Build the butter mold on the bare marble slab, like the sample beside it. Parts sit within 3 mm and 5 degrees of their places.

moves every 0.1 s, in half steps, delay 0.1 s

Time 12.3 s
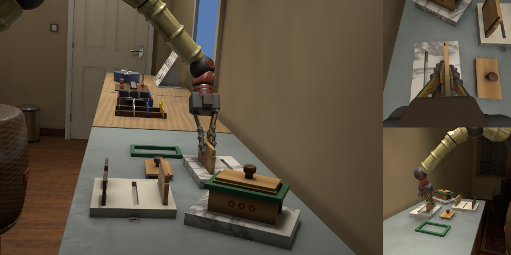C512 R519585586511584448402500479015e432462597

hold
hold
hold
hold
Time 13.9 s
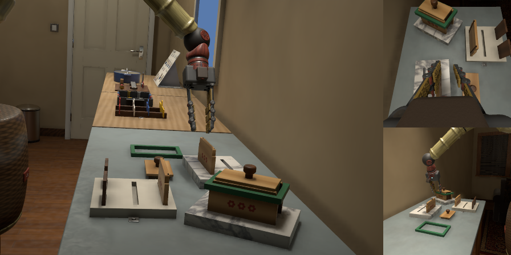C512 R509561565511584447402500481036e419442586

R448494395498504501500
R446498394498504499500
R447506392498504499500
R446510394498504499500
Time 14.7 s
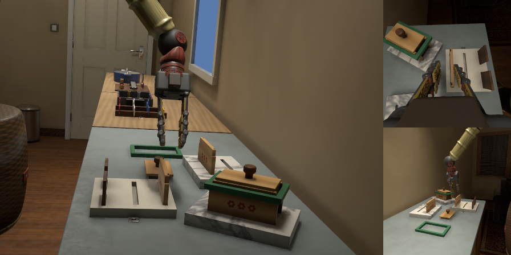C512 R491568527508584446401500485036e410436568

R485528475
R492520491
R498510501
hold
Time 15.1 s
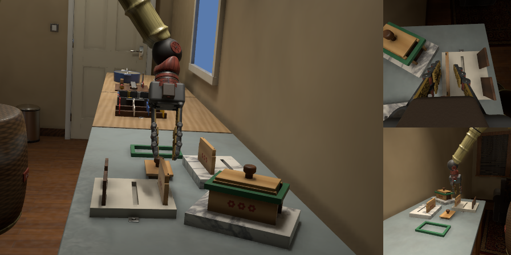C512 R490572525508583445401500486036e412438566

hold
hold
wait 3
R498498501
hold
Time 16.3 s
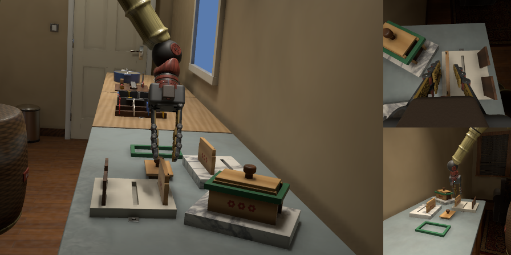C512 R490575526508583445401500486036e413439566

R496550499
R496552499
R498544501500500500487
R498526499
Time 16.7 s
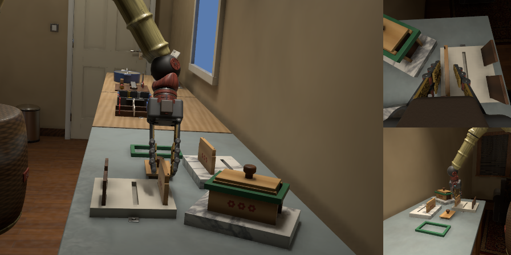C512 R490584525508583445401500487036e418445566

R496516501
R498504499
hold
Re520494498
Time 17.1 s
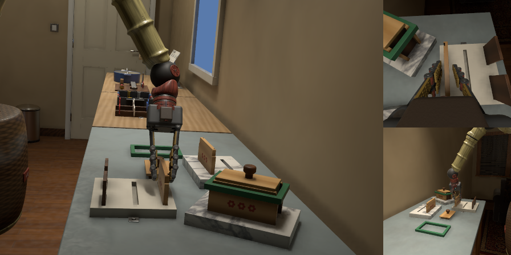C512 R490586526508583445401500487023e419446566

R498496499501500498477
hold
hold
hold
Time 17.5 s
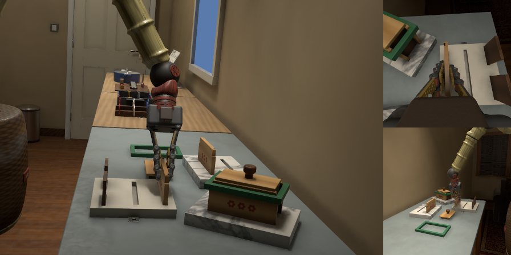C512 R490586525508583445401501487011e420445566

hold
hold
hold
hold
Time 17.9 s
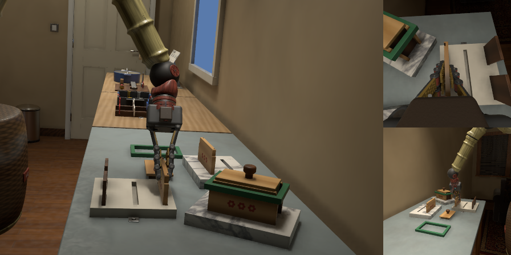C512 R490586525508583445401501487010e420445566

hold
hold
R498486499
R498472501
R499444502500496500500
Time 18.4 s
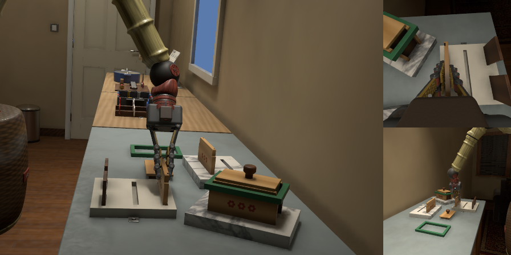C512 R490583526508583446401501486010e418444566

R501424504500492500500
R511406512500482500500
R515406521499472502500
R521418527499462502500
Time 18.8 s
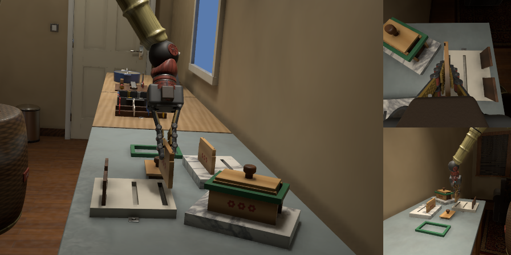C512 R492566528516583447404501472010e409434567

R523438528500460500500
R523454528500458500500
R523460528500458500500
R521466527502458501500
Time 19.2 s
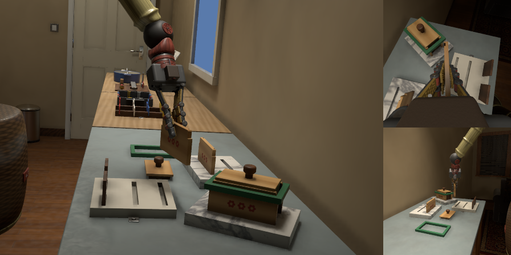C512 R496558534529583453414500448010e400428568

R521472527502458501500
R521474527500458500500
R521478527500460500500
R521480529500460500500
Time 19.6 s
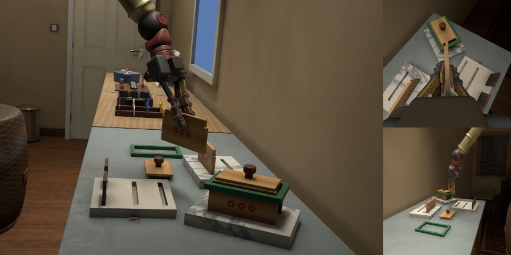C512 R501553539541583463433500426010e395424567

R521482529502458501500
R521484527500458500500
R521484527501458498500
R521488529502458499500
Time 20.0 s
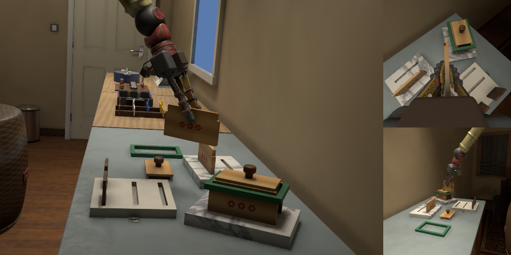C512 R506550545550583476457500410010e394422566

R517490528502460501500
R516492524500466500500
R513494520500470500500
R511494518500474500500
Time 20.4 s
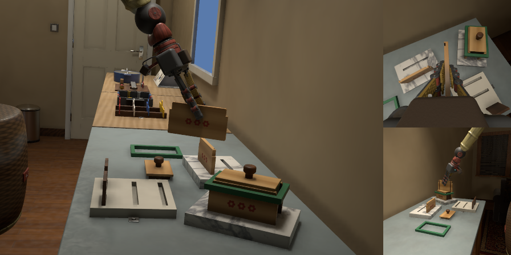C512 R510549550554584490482500402010e395420564

R509494517500474500500
R509494517500474500500
R509496517500474500500
R511494518501474498500
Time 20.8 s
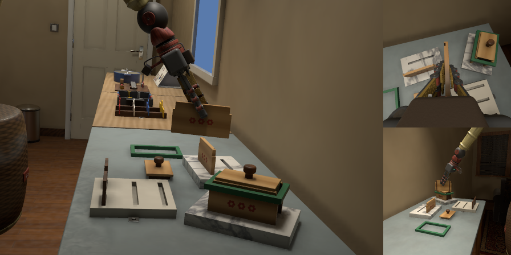C512 R512549554555584499499500400010e397420563

R514494523501468498500
R519494527501460498500
R521496529502456501500
R521498529502458501500
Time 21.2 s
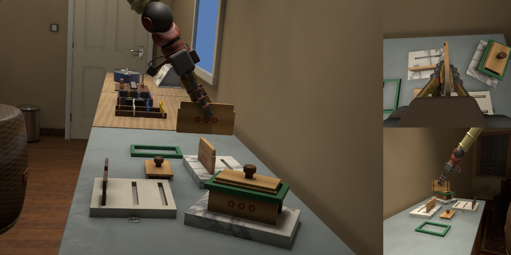C512 R516549559553584514525500403010e399423561

R521500529500458500500
R518500530501458498500
R518500530501458498500
R517500528501458498500
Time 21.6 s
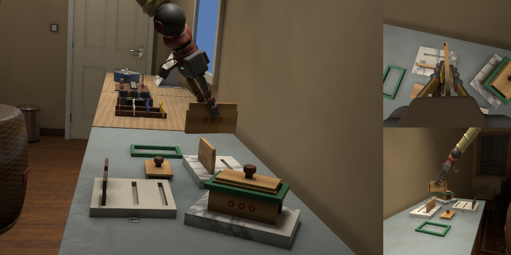C512 R521549565547583528552500414010e405427559

R517504528500458500500
R519504529501458498500
R519506529501458498500
R519508529502460499500
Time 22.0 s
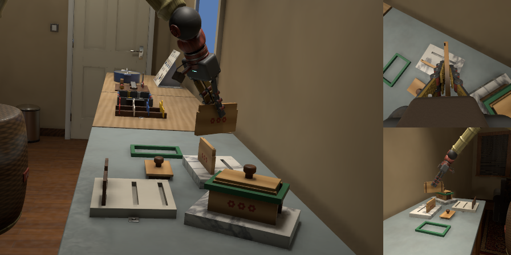C512 R525551570539583539572500430010e413433557

R517508528502460501500
R517510528500458500500
R517512528501458498500
R519514529501458498500
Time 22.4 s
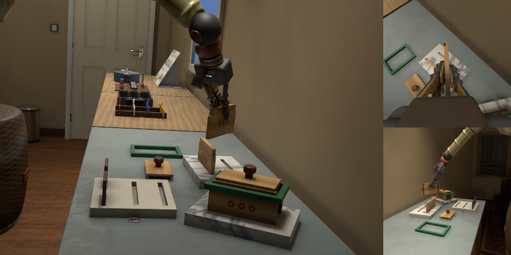C512 R529554576525584549589500454010e422441556

R519514529501460498500
R519516529500460500500
R516522530502460501500
R517524528502458499500
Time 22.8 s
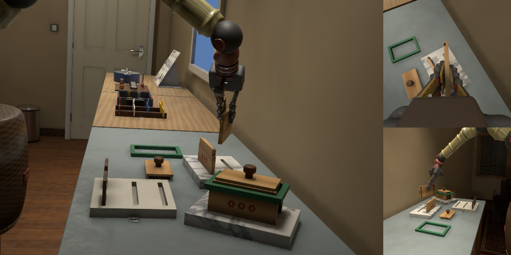C512 R533558581510583554598500481010e432452557

R517530528501458498500
R517536528501460498500
R517544528501462498500
R513554525502466499500
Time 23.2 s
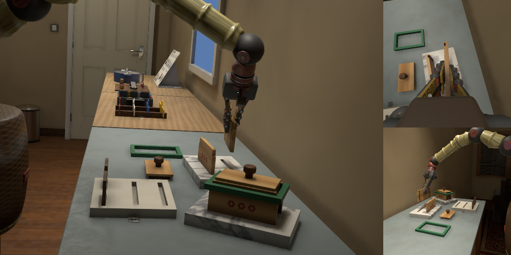C512 R537566587495583555600500510010e443468559

R510558516501476498500
R503554509501486498500
R499538504
R496520501
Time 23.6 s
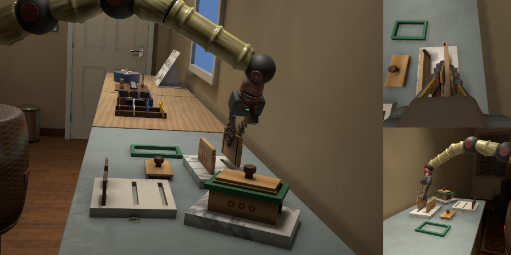C512 R539578589488583554598499522010e448481560

R496506499
hold
hold
R498498501
R498500501
